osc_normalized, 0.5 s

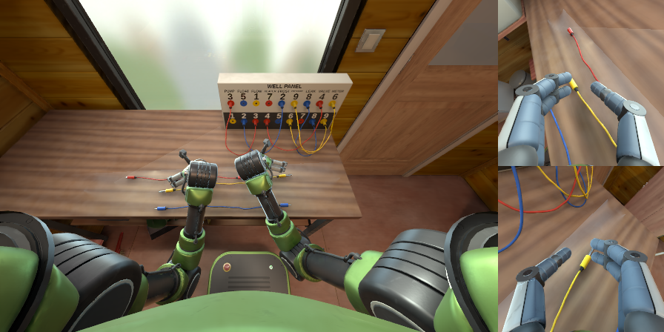R 493 -120 70, 32 -72 -62, -67 -63 39, 29, tips 0 -23 146, 12 22 146, -12 23 146. L 427 278 76, 12 79 -60, 82 -42 -38, 28, tips 0 23 145, 12 -22 147, -12 -22 147. Base. Head 0 56. Camera 103 1 639, 56 0 -83, 0 -100 0

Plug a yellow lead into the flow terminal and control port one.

[-0.074, -0.064, -0.155, -0.065, -0.077, -0.271, 0.55, 0.000, 0.000, 0.000, 0.000, 0.000, 0.000, 0.000, 0.000, 0.000, -0.066, 0.165, -0.175, 0.068, -0.031, 0.271, 0.55, 0.000, 0.000, 0.000, 0.000, 0.000, 0.000, 0.000, 0.000, 0.000, 0.000, 0.000, 0.000, 0.000, 0.000]
